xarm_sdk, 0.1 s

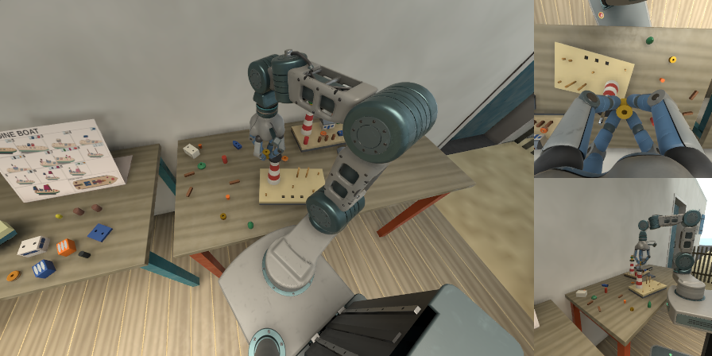R 373 -142 272, 0 1 -100, 91 42 1, 19, tips 0 -19 157, 22 0 158, 0 20 157, -17 0 158. Base. Head -35 54. Camera -1 121 754, 48 -34 -81, -58 -82 0
arm.set_servo_cartesian([372.6, -141.8, 272.4, 179.7, -0.5, 114.6])
arm.set_gripper_position(101)
arm.move_thumb(0.0, -18.5, 157.1)
arm.move_index(21.7, 0.0, 158.0)
arm.move_middle(0.0, 19.6, 157.1)
arm.move_ring(-17.0, 0.0, 157.5)
base.move(0.0, 0.0, 0.0)
head.move(-35.3, 54.3)

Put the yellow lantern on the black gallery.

arm.set_servo_cartesian([388.7, -181.5, 292.4, 179.9, 0.0, 114.5])
arm.set_gripper_position(24)
arm.move_thumb(0.0, -3.2, 149.6)
arm.move_index(-5.0, 0.0, 143.7)
arm.move_middle(2.0, -4.4, 143.1)
arm.move_ring(7.1, 0.0, 144.4)
